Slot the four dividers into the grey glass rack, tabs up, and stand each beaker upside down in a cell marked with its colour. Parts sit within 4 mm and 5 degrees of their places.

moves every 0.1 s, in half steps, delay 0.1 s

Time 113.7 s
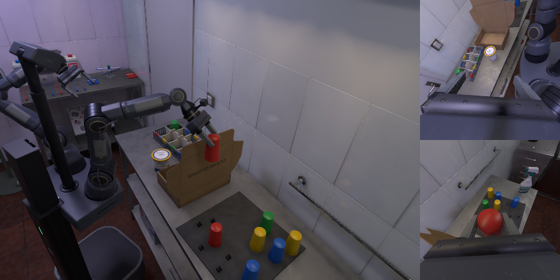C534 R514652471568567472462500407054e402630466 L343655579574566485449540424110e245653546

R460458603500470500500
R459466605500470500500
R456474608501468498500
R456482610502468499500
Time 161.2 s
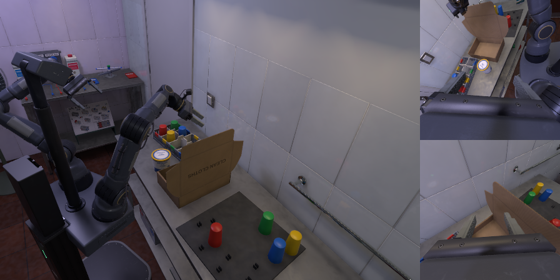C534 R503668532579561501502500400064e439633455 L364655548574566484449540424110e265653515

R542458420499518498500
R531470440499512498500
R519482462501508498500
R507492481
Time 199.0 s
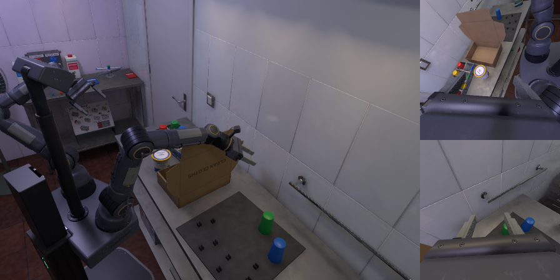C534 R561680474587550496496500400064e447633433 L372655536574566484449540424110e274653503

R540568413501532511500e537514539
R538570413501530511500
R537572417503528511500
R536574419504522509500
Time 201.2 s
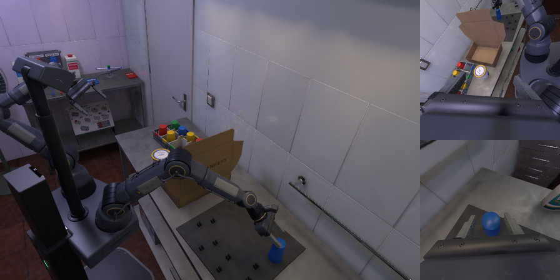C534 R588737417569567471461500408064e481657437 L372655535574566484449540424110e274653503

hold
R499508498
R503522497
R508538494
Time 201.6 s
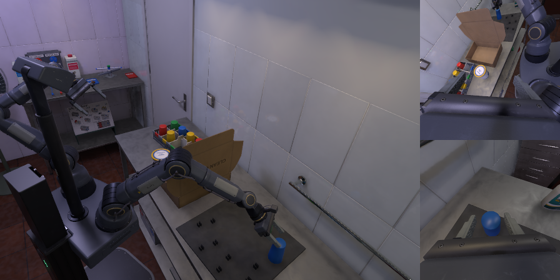C534 R588737418569567471461500408064e481657438 L372655535574566484449540424110e274653503

R512546493
R512542493
R507530496
R502512499
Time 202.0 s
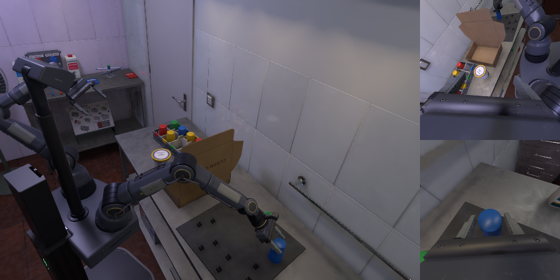C534 R591747416568567471461500408064e485663439 L372655536574566484449540424110e274653503

hold
hold
hold
R498498499500500500497
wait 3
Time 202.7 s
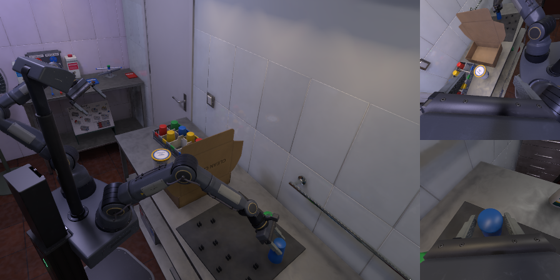C534 R591748416569567471461500408064e486665439 L372655536574566484449540424110e274653503

R496498499500500500497
hold
R498498499500500500497
hold
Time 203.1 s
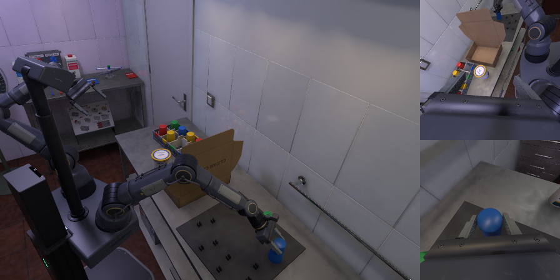C534 R591748416568567471461500408055e486665439 L372655536574566484449540424110e274653503

R498498499500500500497
hold
R498498499500500500497
hold
R498490499
R498478499
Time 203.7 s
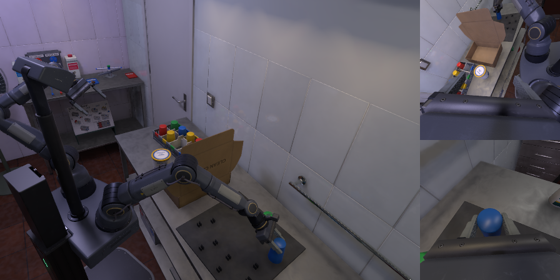C534 R591748416568567471461500408053e486665439 L372655536574566484449540424110e274653503

R496456501
R492430508
R486412521
R477402539
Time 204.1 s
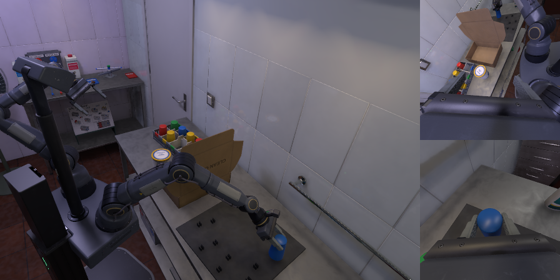C534 R591742416568567471461500408053e483661437 L372655535574566484448540424110e274653503

R470400550e451444512
R466402555e449448513
R465404555
R464408557
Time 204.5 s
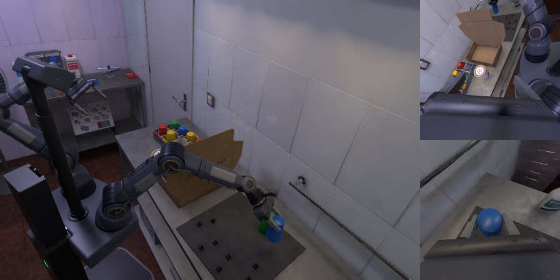C534 R586723425568567471461500408053e473649438 L372655535574566484448540424110e274653503

R463406560
R463408560
R461410560500502500500
R460412562
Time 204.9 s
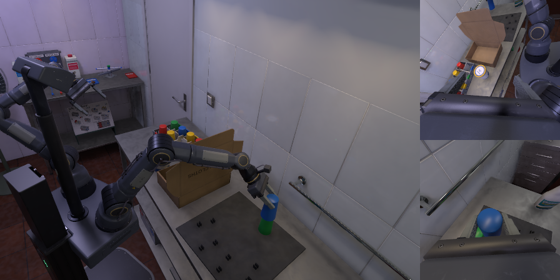C534 R578701438568567471461500408053e464642438 L372655536574566484449540424110e274653503

R459414566
R460418564
R459416568500496500500
R458420570500488500500
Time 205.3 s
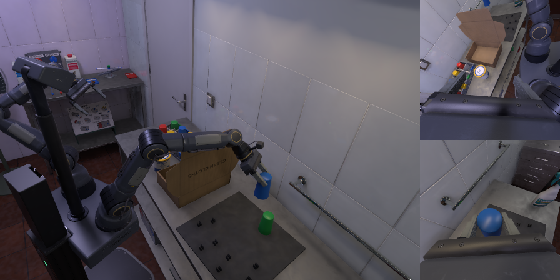C534 R570683452568567470461500408053e458638439 L372655536574566484449540424110e274653503

R455424573500478500500
R454424577501472498500
R454426579500470500500
R453430581500468500500
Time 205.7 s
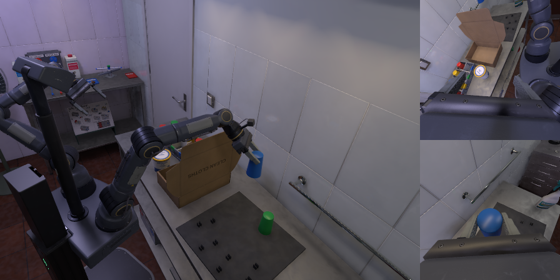C534 R561667467572567480474500404053e452635438 L372655536574566484449540424110e274653503

R450436584500466500500
R448440585502466501500
R447444587502466501500
R446450591500466500500
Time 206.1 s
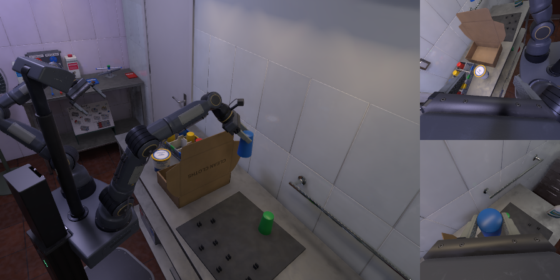C534 R550654485574567498497500400053e449634437 L372655536574566484449540424110e274653503

R441458594500468500500
R438462597500468500500
R439472593500472500500
R437482597501474498500
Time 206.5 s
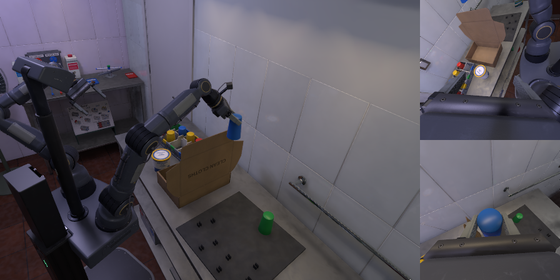C534 R540646502573567513517500402053e449633440 L372655536574566484449540424110e274653503

R437492595501482498500
R435500596
R438512593
R436524590
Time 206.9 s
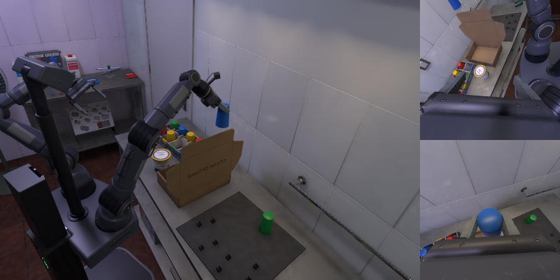C534 R526643524571567524533499406053e449634447 L372655536574566484449540424110e274653503

R439536587502498501500e487504555
R440544583e488504553
R441552581
R444560578500498500500
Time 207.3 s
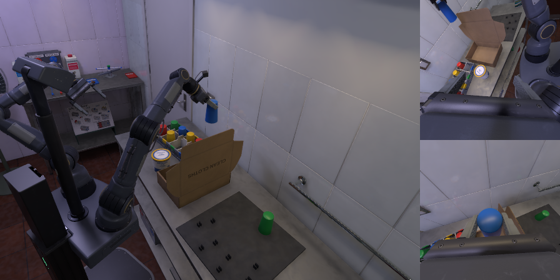C534 R515648541570567525534500406053e447635458 L372655536574566484449540424110e274653503

R447566573
R451570567
R454576564
R455582560500498500500
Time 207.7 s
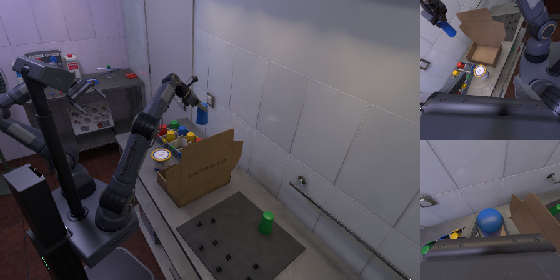C534 R502663559570567526534500406053e446637468 L372655536574566484449540424110e274653503

R458584555
R459588553
R464588550
R463592546
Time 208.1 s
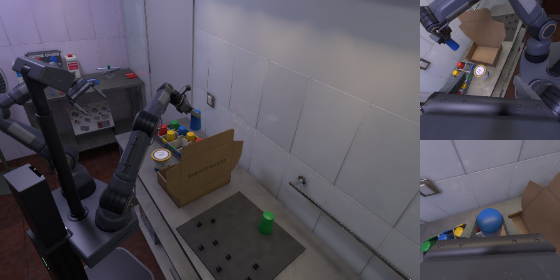C534 R493681572570567526535500406053e444641479 L372655536574566484449540424110e274653503

R466596543500498500500
R469596539
R474596534e484532550
R478590529
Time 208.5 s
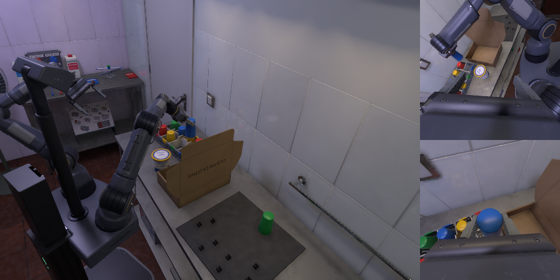C534 R486701582570567526536499407053e442647489 L372655536574566484449540424110e274653503

R485572519
R492550508
R498526499
R499510498
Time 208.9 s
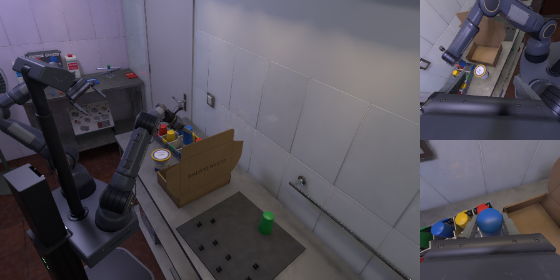C534 R482717587570567526536499407053e440653497 L372655536574566484449540424110e274653503

hold
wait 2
R501498496
hold
R504498493
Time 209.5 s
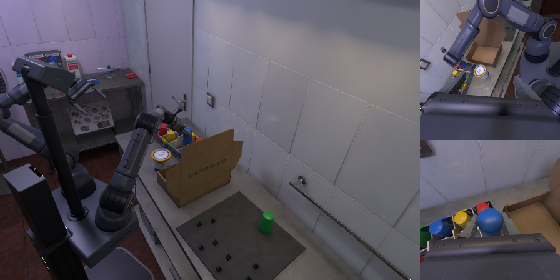C534 R482719587570567526536500407053e440653497 L372655536574565484449540424110e274653503

hold
R503498495
hold
hold
R501508498
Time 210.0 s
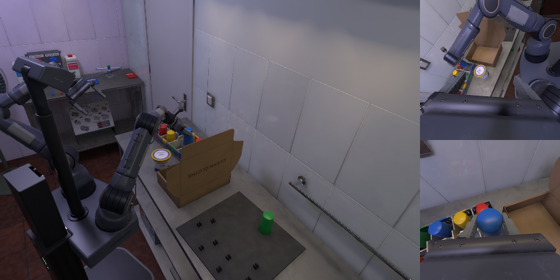C534 R483719586570567526536500407053e440653497 L372655536574565484449540424110e274653503

R499522498
R499546496
R501564496
R501584496
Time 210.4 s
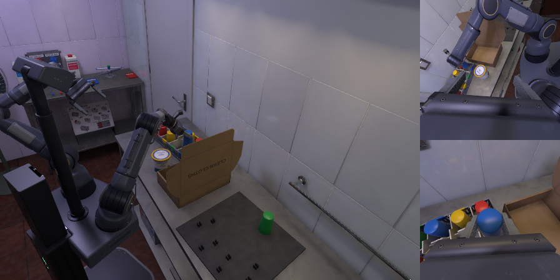C534 R482723586570567526536500407053e441655498 L372655536574565484449540424110e274653503

R501592498
R499582496
R501566496
R499546496
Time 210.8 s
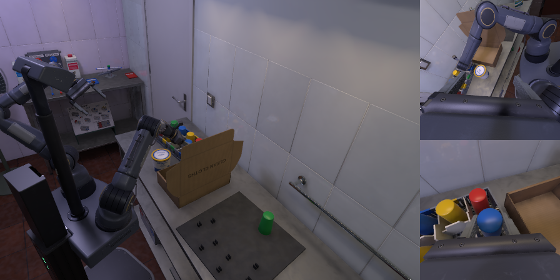C534 R483743586570567526536500407053e441661504 L372655536574566484449540424110e274653503

R501530498
R501510498
hold
R499500496
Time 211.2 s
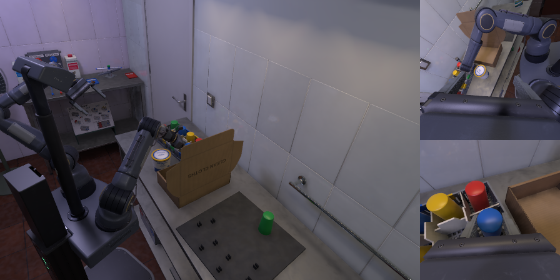C534 R483748586570567527536500407053e441665506 L372655536574565484449540424110e274653503

hold
R499500498499500502512
hold
hold
hold
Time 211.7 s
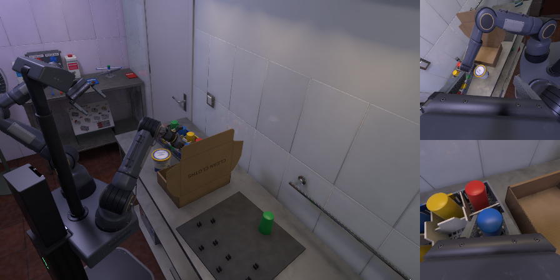C534 R482749586569567526536500407059e441664506 L372655536574565484449540424110e274653503

R501496498
R501484496
R501466496
R503438495
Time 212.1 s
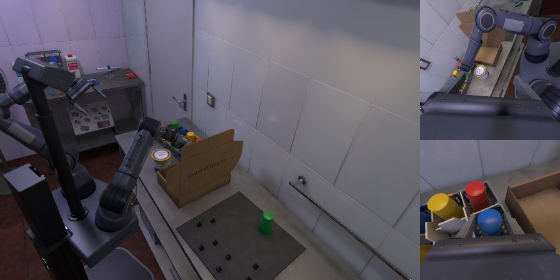C534 R482748586569567526536500407065e441664506 L372655536574565484449540424110e274653503

R506412491502502501500
R513396483502506501500
R520390472500508500500
R528392464498510499500
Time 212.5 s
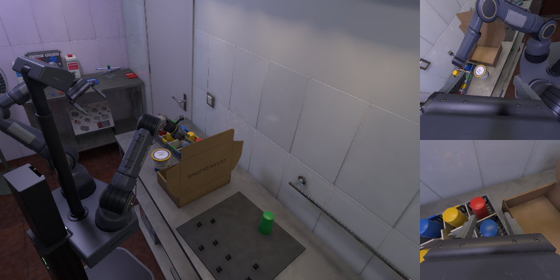C534 R484729584570567525533500406065e442657500 L372655536574565484449540424110e274653503

R534392459500510500500
R537394454500512500500e502462455
R540396451500512500500
R543400447501514498500
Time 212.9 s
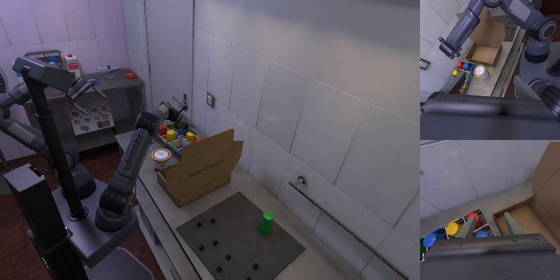C534 R491707576571567519526500403065e443648490 L372655536574565484449540424110e274653503

R546404444501514498500
R552406439501514498500
R552412437500514500500
R558416433500514500500
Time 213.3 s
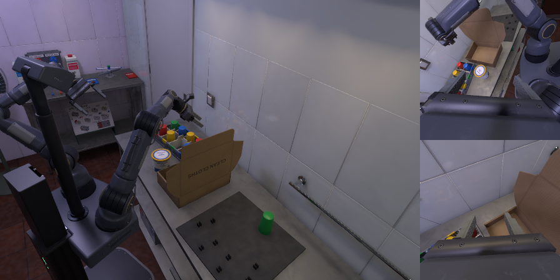C534 R501687565574566513517500401065e445643481 L372655536574565484449540424110e274653503

R558422431501514498500
R562428426499514498500
R565434422498514499500
R568442419500514500500
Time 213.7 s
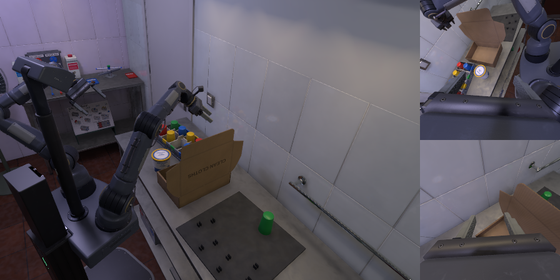C534 R514671550575566505507500400065e447640473 L372655536574565484449540424110e274653503

R571450414500514500500
R572462410500514500500
R573474408500514500500
R576488404500514500500
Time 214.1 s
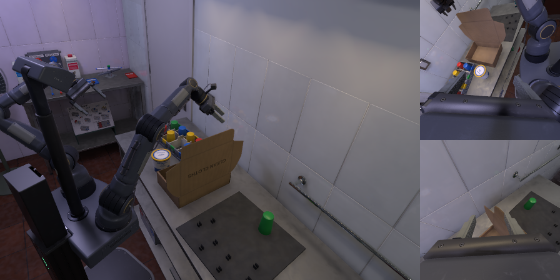C534 R529662533575567498497500400065e451639466 L372655536574565484449540424110e274653503

R573500406502512501500
R573514406501512502500
R569526407501510502500
R566538408499510502500
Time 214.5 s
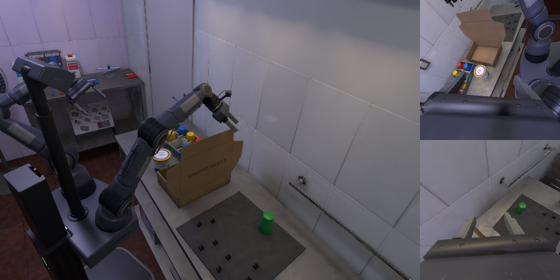C534 R544663514573568491488500401065e455638458 L372655536574565484449540424110e274653503

R561546411499510502500
R558554414501508504500e511504476
R558564416501508504500
R552570421
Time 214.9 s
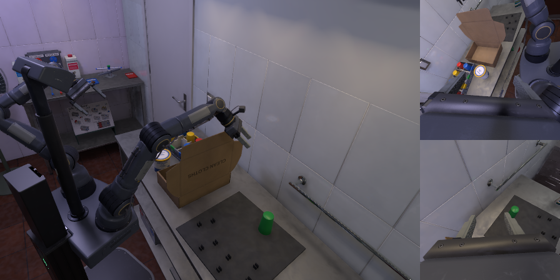C534 R557674496571569487482500402065e458639452 L372655536574566484449540424110e274653503

R548574424501504502500
R543578427501502502500
R542582430501500502500
R539586434501498502500
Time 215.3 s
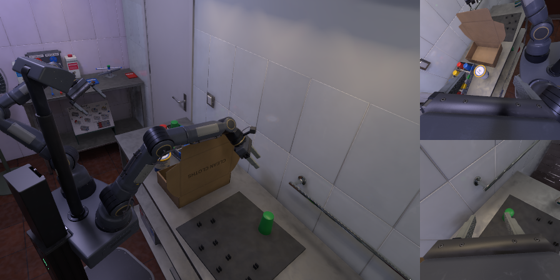C534 R568690481569571486480500402065e461640447 L372655536574566484449540424110e274653503

R537590433501498504500
R533592439
R531594440
R528594443500498500500
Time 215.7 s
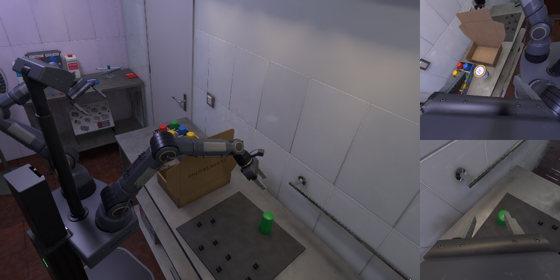C534 R576709468568572487481500402065e467644444 L372655536574566484449540424110e274653503

R526598441
R523592446
R516582455501500502500
R511562468
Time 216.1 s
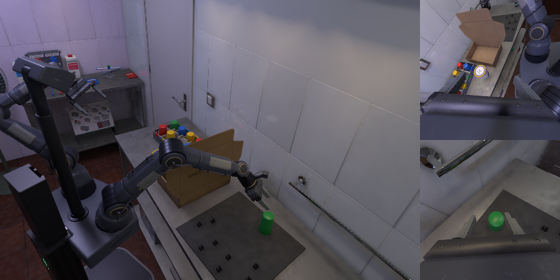C534 R581729457567573487481500402065e474650443 L372655536574566484449540424110e274653503

R505536481500500500500
R500516492
hold
hold
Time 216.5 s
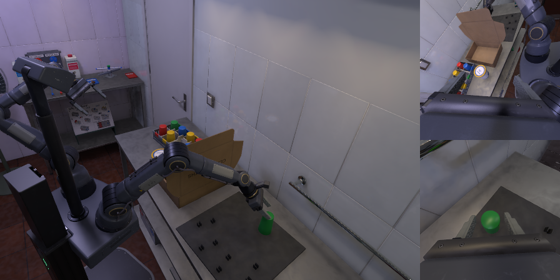C534 R583737453567573487481500402065e478654443 L372655536574566484449540424110e274653503

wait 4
R496496501
hold
R496498501
hold
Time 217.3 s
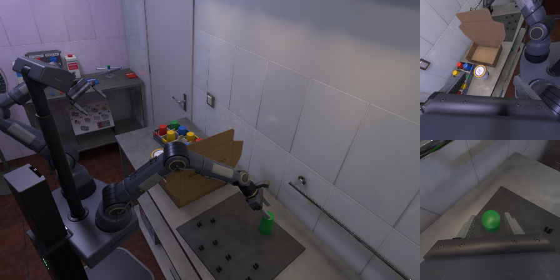C534 R582736453567573487481500402065e478654443 L372655536574566484449540424110e274653503

hold
R501510498
R503522495
R510540494
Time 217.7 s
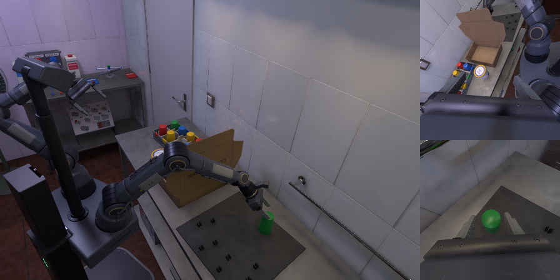C534 R582738453567573487481500402065e478654444 L372655536574566484449540424110e274653503

R514550495
R512544495
R507530496
hold
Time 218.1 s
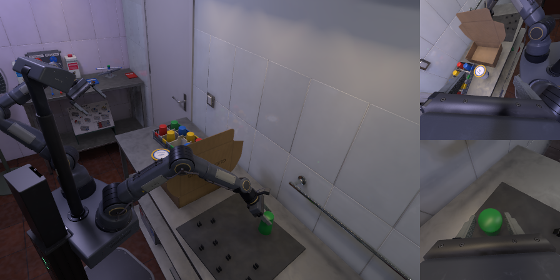C534 R585747453567573487481500402065e482660446 L372655536574566484449540424110e274653503

R500502500
R498498499
hold
R498498499501500498497
hold
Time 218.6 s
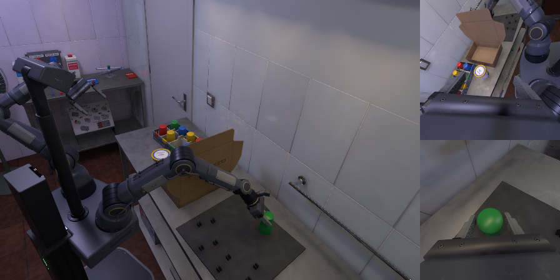C534 R586749453567573487481500402065e483661446 L372655536574566484449540424110e274653503

R498498499500500500500
hold
hold
R497498497500500500497
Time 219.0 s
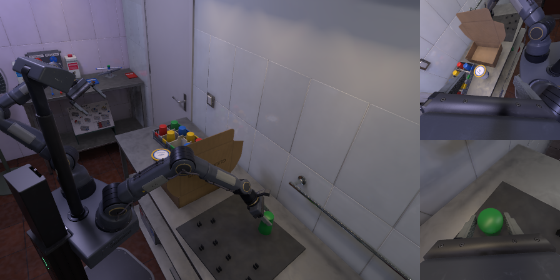C534 R586748453567573487481500402061e483661446 L372655536574566484449540424110e274653503

hold
R499498498500500500497
R498498499
R498498499500500500497
